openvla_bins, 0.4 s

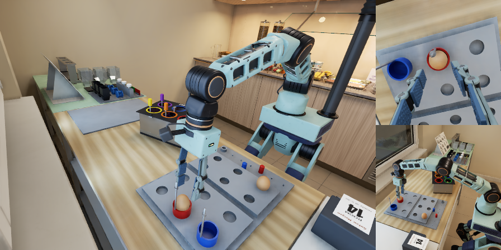R 1 165 522, -13 91 40, -66 -38 65, 53. Base. Camera 491, 7 -89 -45

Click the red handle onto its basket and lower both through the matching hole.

184 119 166 123 132 136 61 128 128 128
